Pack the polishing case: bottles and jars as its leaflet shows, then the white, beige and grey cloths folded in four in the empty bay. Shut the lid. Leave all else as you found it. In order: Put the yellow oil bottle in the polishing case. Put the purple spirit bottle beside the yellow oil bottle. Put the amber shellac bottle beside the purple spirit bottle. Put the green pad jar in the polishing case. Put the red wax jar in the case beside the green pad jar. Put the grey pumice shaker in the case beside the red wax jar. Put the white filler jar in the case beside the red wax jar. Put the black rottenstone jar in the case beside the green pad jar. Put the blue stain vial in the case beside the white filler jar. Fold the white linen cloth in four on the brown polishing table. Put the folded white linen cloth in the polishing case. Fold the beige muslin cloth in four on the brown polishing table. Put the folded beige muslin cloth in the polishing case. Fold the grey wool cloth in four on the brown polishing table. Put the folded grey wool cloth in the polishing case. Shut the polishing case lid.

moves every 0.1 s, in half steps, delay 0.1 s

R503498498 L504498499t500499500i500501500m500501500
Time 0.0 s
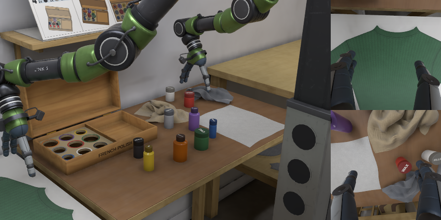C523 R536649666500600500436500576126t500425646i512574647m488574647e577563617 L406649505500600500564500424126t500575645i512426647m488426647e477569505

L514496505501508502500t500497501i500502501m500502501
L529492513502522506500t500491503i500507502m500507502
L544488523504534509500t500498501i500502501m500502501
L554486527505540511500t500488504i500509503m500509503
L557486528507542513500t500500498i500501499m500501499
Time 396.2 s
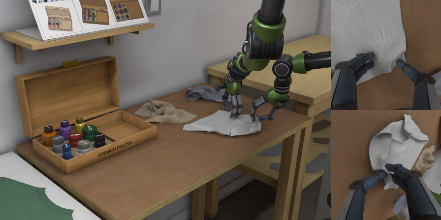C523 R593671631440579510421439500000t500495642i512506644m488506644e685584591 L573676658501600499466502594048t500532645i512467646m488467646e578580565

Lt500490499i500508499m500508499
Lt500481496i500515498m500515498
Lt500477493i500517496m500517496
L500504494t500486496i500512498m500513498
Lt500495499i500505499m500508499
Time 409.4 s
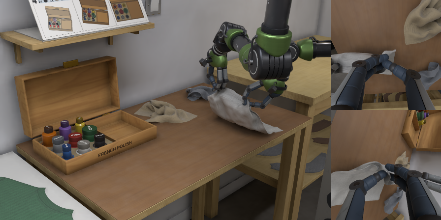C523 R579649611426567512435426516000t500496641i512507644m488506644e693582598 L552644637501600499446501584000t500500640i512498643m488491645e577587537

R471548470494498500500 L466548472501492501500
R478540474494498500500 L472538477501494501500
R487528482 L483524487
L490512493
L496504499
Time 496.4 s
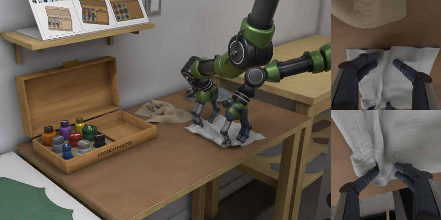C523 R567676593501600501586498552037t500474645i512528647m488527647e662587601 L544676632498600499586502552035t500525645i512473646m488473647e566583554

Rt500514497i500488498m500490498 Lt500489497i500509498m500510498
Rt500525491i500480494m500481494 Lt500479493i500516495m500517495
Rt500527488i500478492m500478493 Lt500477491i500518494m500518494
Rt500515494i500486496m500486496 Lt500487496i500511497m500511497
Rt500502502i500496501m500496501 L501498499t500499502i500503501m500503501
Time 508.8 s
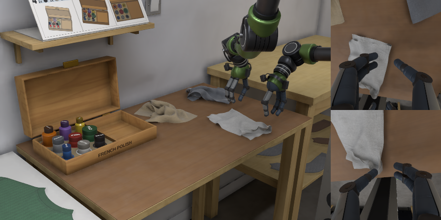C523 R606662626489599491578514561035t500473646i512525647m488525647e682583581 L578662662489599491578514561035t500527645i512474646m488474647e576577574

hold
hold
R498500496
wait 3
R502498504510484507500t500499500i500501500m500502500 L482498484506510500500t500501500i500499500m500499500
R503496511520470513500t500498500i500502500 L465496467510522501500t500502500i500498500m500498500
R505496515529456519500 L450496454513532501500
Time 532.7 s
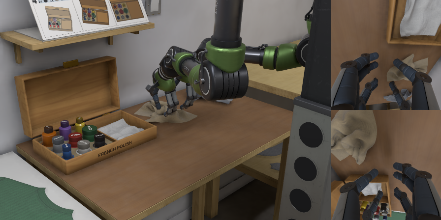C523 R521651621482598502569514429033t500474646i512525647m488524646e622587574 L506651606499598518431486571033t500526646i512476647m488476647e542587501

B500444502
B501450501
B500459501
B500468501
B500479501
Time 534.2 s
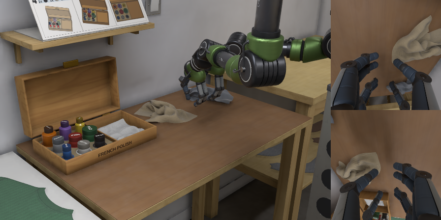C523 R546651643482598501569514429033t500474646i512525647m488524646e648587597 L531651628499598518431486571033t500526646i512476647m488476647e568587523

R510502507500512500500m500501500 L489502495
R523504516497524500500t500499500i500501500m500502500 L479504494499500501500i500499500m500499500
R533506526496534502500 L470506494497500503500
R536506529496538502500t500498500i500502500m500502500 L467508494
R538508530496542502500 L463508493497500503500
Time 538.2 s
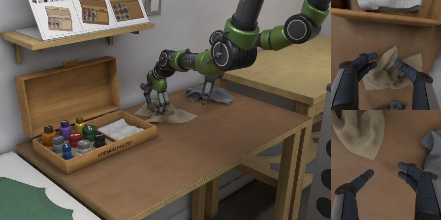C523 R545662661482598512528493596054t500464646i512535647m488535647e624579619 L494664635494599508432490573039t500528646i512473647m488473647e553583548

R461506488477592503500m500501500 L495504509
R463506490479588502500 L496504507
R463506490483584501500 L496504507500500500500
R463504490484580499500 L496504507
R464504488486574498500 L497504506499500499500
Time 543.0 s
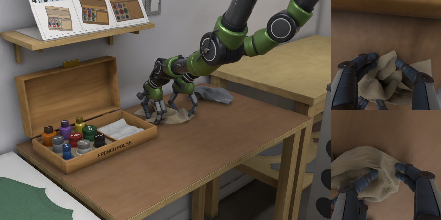C523 R523676656502600500598499483033t500476643i512526645m488527645e607578618 L492676640499600501432498573040t500529646i512472646m488472646e546583560

Rt500499501
Lt500499500m500500501
Rt500496501i500502501m500502501 Lt500495499i500503500m500503500
R501502499t500492502i500506501m500505501 Lt500489497i500508499m500507499
Rt500490502i500508501m500507501 Lt500484495i500512497m500512497
Rt500491502i500508501m500507501 Lt500503501i500500501m500500501
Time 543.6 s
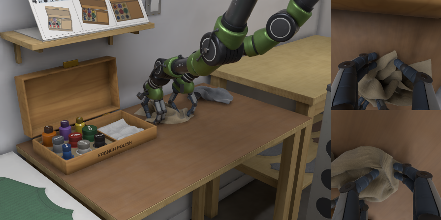C523 R523676656501600500598499483033t500475644i512525646m488525646e607578618 L493676640499600501432498573033t500524645i512474646m488474646e546583560

Rt500491501i500506501m500506501 Lm500495502
Rt500492501i500505501m500505501 Li500493502m500492503
Rt500493500i500504500m500504500 Li500493502
Rt500498500i500501500m500501500 Lt500499500i500495501m500495502
Rt500507499i500494499m500495499 Li500496501m500495502
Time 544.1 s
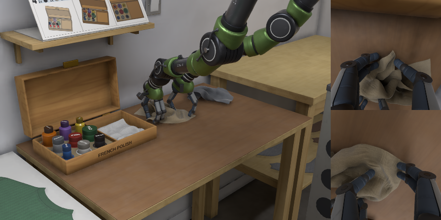C523 R523676656501600500598499483050t500466645i512533647m488533646e607578618 L492676640498600502432497573033t500527646i512476646m488477646e546583560

R504504498t500516497i500487498m500488498 Lm500495502
Rt500525493i500481496m500481496
Rt500521494i500484496m500483496 Li500497501
Rt500509498i500491499m500491499
Rt500500502i500497501m500497501 Lm500495502
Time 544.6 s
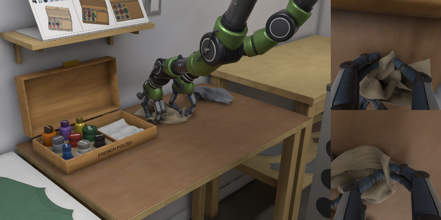C523 R523677656502600500598498483008t500490639i512515643m488514643e606578618 L492676640498600502432497573032t500525646i512475646m488477646e546583560

Rt500496504i500500502m500500502 Lt500498500i500501501m500499502
R501498499t500494504i500504502m500504502 Lt500496499i500503500m500502500
Rt500489503i500509502m500509502 Lt500490497i500507498m500506498
R500500500t500486503i500513502m500513502 Lt500499500i500501500m500499500
Rt500486502i500512502m500512502 Lt500503501m500498501
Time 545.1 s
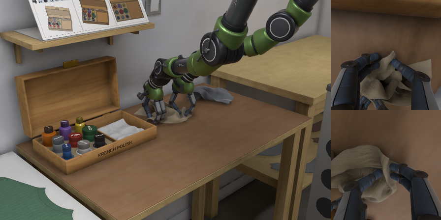C523 R523676656501600500598499483019t500482644i512518645m488518645e606577618 L493676640498600502432498573022t500519644i512479646m488480645e546583559

R501502499t500488502i500510502m500510502 Li500499501
Rt500490501i500507501m500507501 Li500499501m500497502
Ri500506501m500506501 Lm500497502
Rt500500501i500499500m500500501 Lm500497501
Rt500509498i500492498m500493498 Lt500496499i500503500m500502500
R503504497t500521494i500483496m500484496 Lt500490497i500507498m500506498
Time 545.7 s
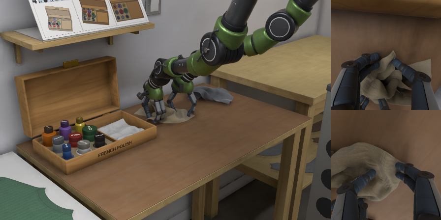C523 R522676656501600500598499483043t500469645i512529647m488529647e606577619 L492676640498600502432498573028t500524645i512478646m488479646e546583560

Rt500529488i500477492m500476492 Lt500485495i500511497m500510497
Rt500520492i500483495m500483495 Lt500490497i500508498m500507498
Rt500507499i500493499m500492499 Lt500498500i500503500m500502501
Rt500497504i500500502m500500502 L501498499t500503502
Rt500495504i500502502m500502502 Li500499501m500498502
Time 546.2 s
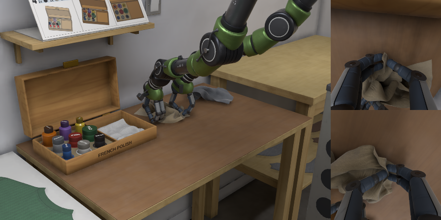C523 R522677656502600500598498483000t500494638i512509642m488509642e606577619 L492677640498600502432498573007t500511642i512487644m488487644e546583559

R501498499t500491505i500506503m500507503 Lt500504502i500497502m500497502
Rt500487505i500511503m500511503 Lt500506502i500496502m500494502
R500498500t500487504i500512503m500512503 Lt500506502i500496502
Rt500488503i500511502m500510502 Li500495501m500494502
Rt500490502i500508501m500508501 Li500495501m500494502
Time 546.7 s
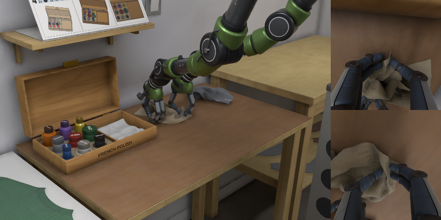C523 R522676656501600500598499483018t500483644i512518646m488518646e606577619 L492676640498600502432497573016t500518645i512485646m488485645e546583559

Rt500492502i500506501m500506501 Li500495501m500494502
Rt500493502 Li500496501m500494502
Rt500502500i500498500m500498500 Lt500497499i500501500m500499501
Rt500514496i500488497m500488497 Lt500492497i500505499m500504499
R503504497t500523491i500481494m500481494 Lt500487495i500510497m500508497
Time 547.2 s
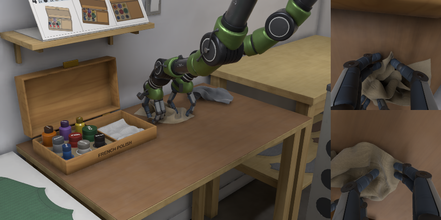C523 R522676656501600500598499483030t500477645i512524647m488524647e606577619 L492676640498600502432497573018t500518645i512482646m488483646e546583559

Rt500524489i500480493m500480493 Lt500488495i500510497m500509497
Rt500512495i500488497m500488497 Lt500494498i500506498m500506499
Rt500501502i500497501m500497501 Lt500500501i500501500m500501501
Rt500498502i500499501m500500501 L503496497t500502502i500499501
Rt500496503i500502501m500502501 Lt500502502m500499501
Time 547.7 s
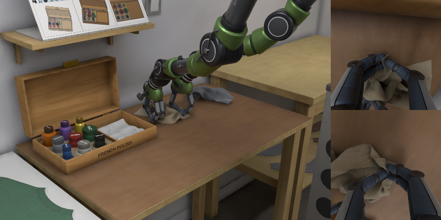C523 R522677656502600500598498483000t500495640i512509644m488509644e605577619 L492676640498600502432497573000t500508642i512491644m488491644e546583559

R501498499t500491504i500506502m500506502 Lt500503502i500499502m500498502
Rt500488505i500508503m500508503 Li500498501
Rt500490503i500508502m500508502 Lt500502501m500498501
Rt500491503i500507502m500506502 Lt500502501i500499501m500498501
R504500498t500493502m500504501 Li500499501
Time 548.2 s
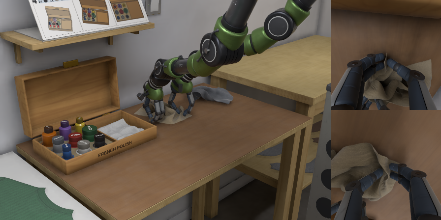C523 R522676656501600500598499483015t500485644i512516646m488516646e605576619 L493676640498600502432497573005t500511644i512488645m488490645e547583559

Rt500500501i500499500m500499500 Lm500497501
Rt500508497i500493498m500493498 Lt500502501m500497501
Rt500514494i500488496m500488496 Li500498501
R501500499t500515494i500488496m500488496 L501500499t500502501
Rt500508497i500493498m500493498 Lm500497502
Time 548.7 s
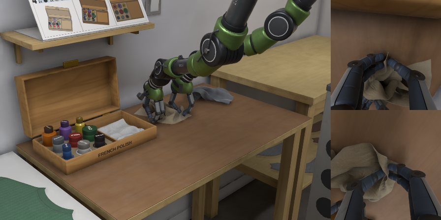C523 R522676656502600500598498483001t500492641i512510644m488510644e605577619 L492676640498600502432497573008t500513645i512488646m488489645e547583559

Rt500501501i500498500m500498500 Li500498501m500497502
Rt500499502i500500501m500500501 Lm500497502
Rt500501501i500498500m500499500 Lt500498499i500501500m500499500
Rt500501500 Lt500493497i500505498m500503499
Rt500499500i500499500 Lt500489495i500508497m500507497
Rt500498501i500500501m500500501 L501500499
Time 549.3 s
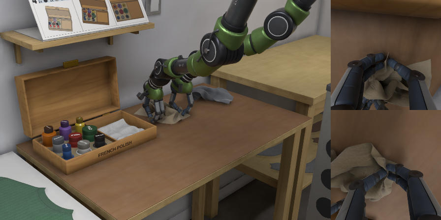C523 R522676656502600500598498483000t500493643i512509645m488509645e605576619 L492676640498600502432497573006t500512644i512489646m488489645e547583559

R501498499t500497502i500501501m500501501
Rt500499501 Lt500494498i500505498m500505498
R501498499t500504499i500497499m500497499 Lt500489495i500509496m500509496
Rt500509496i500493497m500493497 Lt500485493i500512495m500512495
R500498500t500517491i500486494m500486494 Lt500480488i500516492m500517492
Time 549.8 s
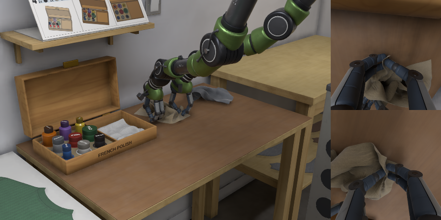C523 R521676656502600500598498483000t500492644i512509645m488509645e605576619 L492676640498600502432497573000t500506642i512493644m488493644e547583559

Rt500523485i500481490m500480490 Lt500480488i500517492m500518492
Ri500481490
R501498499 Lt500480488
Li500517491m500518491
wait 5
R503498497
hold
hold
R501498499
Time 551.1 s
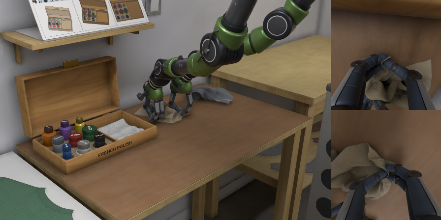C523 R521676656502600500598498483000t500495642i512507644m488507645e604576619 L492676640498600502432497573000t500504642i512495644m488494644e547583559

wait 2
R514482500500496500500 L513484495499498499500
R526466502501492501500 L524466492499494499500
R541448503500488503500 L538446492497492497500
R550434506500486503500 L545434490497488497500
R554426507500486503500 L549426491497488497500
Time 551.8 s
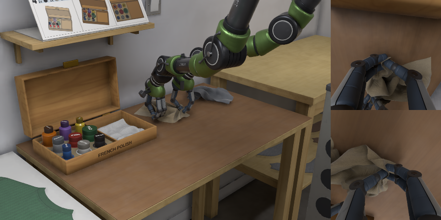C523 R524672657501600500599499486000t500495642i512507644m488507645e611581617 L495672639499600501430498571000t500504642i512495644m488494644e550585556

R553422508500486500500 L549424494499488499500
R550422511500486500500 L545422499499488499500
R547422514500488500500 L544422503499488499500
R546422516500488500500 L543420504500486500500
R544420514500488500500 L544420503500486500500
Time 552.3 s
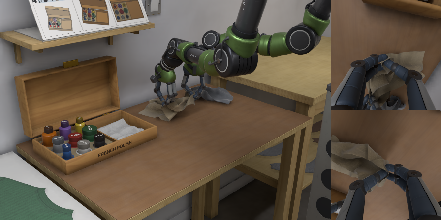C523 R534656659500600501600500496000t500495642i512506644m488507645e625587612 L505656638500600500424500565000t500504642i512495644m488494644e556589550

R543418516499486499500 L541418503500486500500
R539416514499488499500 L535416503500488500500
R532416513499490499500 L530414503499490499500
R524416512501492499500 L523412505499492499500
R519416512501492499500 L519410507499492499500
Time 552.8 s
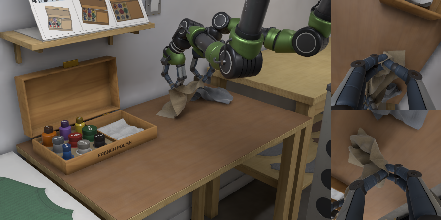C523 R543639662499600500600501505000t500495642i512506644m488507645e630589612 L513639639500600500418500557000t500504642i512495644m488494644e559589548

R514414511500492500500 L514408505500492500500
R512414508500492500500 L511406505500492500500
R512414508500494500500 L510408504500494500500
R510418507499494499500 L509412505500494500500
R509424508499494499500 L509418505500494500500
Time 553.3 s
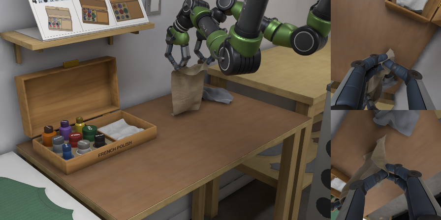C523 R546622665499600501599501511000t500495642i512506644m488507645e629588614 L516620641500600500415500553000t500504642i512495644m488494644e558588553

R506434505 L507430504
R506448505500496500500 L506444503499496499500
R504466501 L504464501
hold
hold
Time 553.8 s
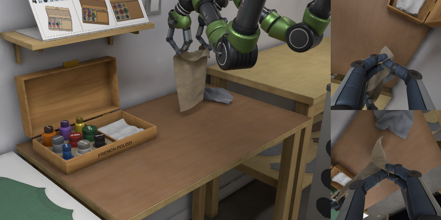C523 R547609667499600500599501514000t500495642i512506644m488506645e626586617 L517607642500600500413500550000t500504642i512495644m488494644e557586558

hold
hold
hold
hold
hold
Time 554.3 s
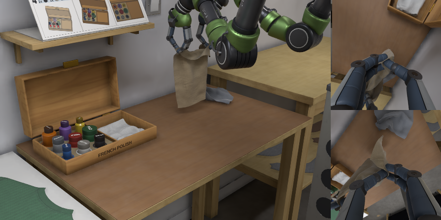C523 R547608666499600500599500514000t500495642i512506644m488506645e626586617 L517606642500600500413500550000t500504642i512495644m488495644e557586558

hold
hold
hold
hold
hold
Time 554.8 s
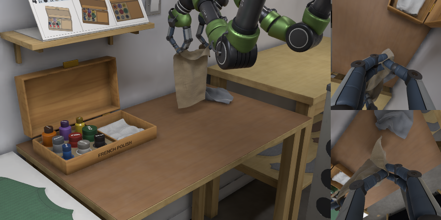C523 R547608666499600500599501514000t500495642i512506644m488506645e626586617 L517606642500600500413500550000t500504642i512495644m488495644e557586558

hold
hold
hold
hold
hold
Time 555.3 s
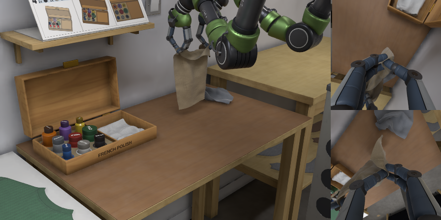C523 R547608666499600500599501514000t500495642i512506644m488506645e626586617 L517606642500600500413500550000t500504642i512495644m488495644e557586558

hold
hold
hold
hold
R500500500501502499500
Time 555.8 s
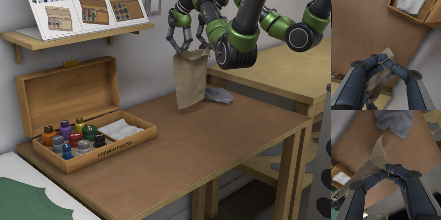C523 R547608666499600500599501514000t500495642i512506644m488506645e626586617 L517606642500600500413500550000t500504642i512495644m488495644e557586558

R504504504500512500500 L499500499500502500500
R506508508500526500500 L496502499500504500500
R509510514500536500500 L494504500500506500500
R510510515500542500500 L493506502501508501500
R510512515500542500500 L493506502501508501500
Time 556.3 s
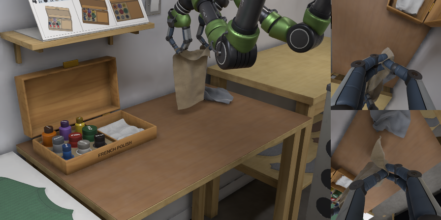C523 R548610668500600500600500502000t500495642i512506644m488506644e627587617 L516606642500600499414501551000t500504642i512495644m488494644e557586558

R510512515501542501500 L493506502500508500500
R510512515501542501500 L494506500500508500500
R510510515503540500500 L496506502
R507506510501528499500 L497504500500504500500
R504502504
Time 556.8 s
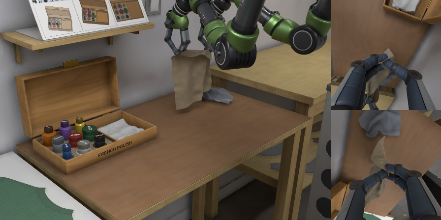C523 R550612672500600500596500472000t500495642i512506644m488506644e629588615 L515608643500600500417500556000t500504642i512495644m488494644e556586558

L499500499500502500500
hold
L500498497
hold
hold
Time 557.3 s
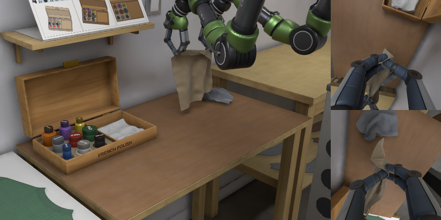C523 R550613672500600500594500466000t500495642i512506644m488506644e629588614 L514608643500600500418500557000t500504642i512495644m488494644e556586558

hold
hold
hold
hold
hold
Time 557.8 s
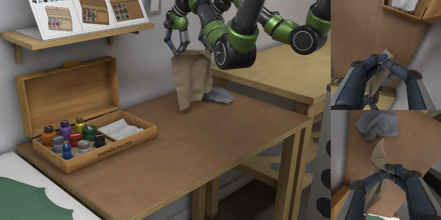C523 R550613672500600500594500466000t500495642i512506644m488506644e629588614 L514608643500600500418500557000t500504642i512495644m488494644e556586558

hold
hold
hold
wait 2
R501516496 L503508497
R501536493 L503518494
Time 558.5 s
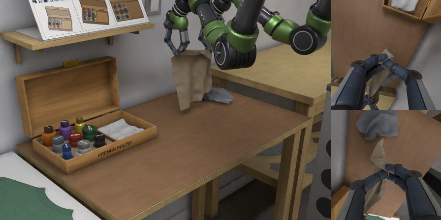C523 R550613672500600500594500466000t500495642i512506644m488506644e629588614 L514608643500600500418500557000t500504642i512495644m488494644e556586558

R501556490 L505528491500502500500
R502566486 L505534489
R505570480 L509538484
R509568476500498500500 L513540477500504500500
R515560470501496501500 L522540465
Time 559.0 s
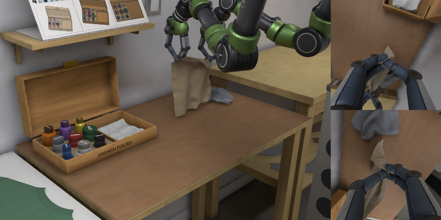C523 R550624671500600500594500466000t500495642i512506644m488506644e632589612 L515614642500600499419501558000t500504642i512495644m488494644e557587555

R519550465501494501500 L530542454501504501500
R523544461501492501500 L534542447501504501500
R524540460500492500500 L537544444500504500500
R526540458500492500500 L535544445500504500500
R526540461500492500500 L537546447500504500500
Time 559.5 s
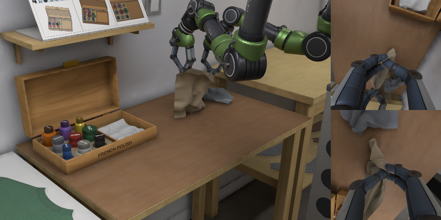C523 R554635664500600501595500470000t500495642i512506644m488506644e638591606 L521623633500600500420500560000t500504642i512495644m488494644e562591543

R526542461500492500500 L535548448
R527544462500492500500 L535550451
R529544461500492500500 L535552451500502500500
R530544462500492500500 L537552452500504500500
R530544462500492500500 L537552452
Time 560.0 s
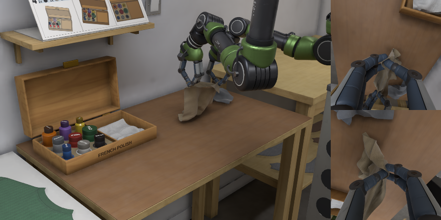C523 R559644656500600501597500476000t500495642i512506644m488506644e646593600 L528634623500600500422500562000t500504642i512495644m488494644e566593530

R527544462500492500500 L535552454
R527544462500492500500 L537552452500502500500
R529544461500492500500 L535552451
R531542461500490500500 L538552451500504500500
R533540459500490500500 L538550451
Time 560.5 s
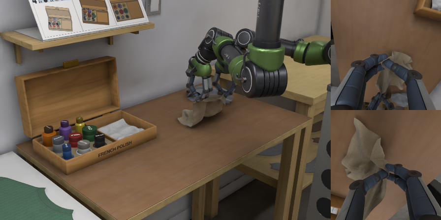C523 R564653648500600501598500482000t500495642i512506644m488506644e652593595 L536645613499600500423500563000t500504642i512495644m488494644e570593518

R533538459500490500500 L538548451501504499500
R534538458500492500500 L538548451
R534536458500492500500 L538550451500504500500
R535536457500492500500 L538550451
R535534457500490500500 L540548449500504500500
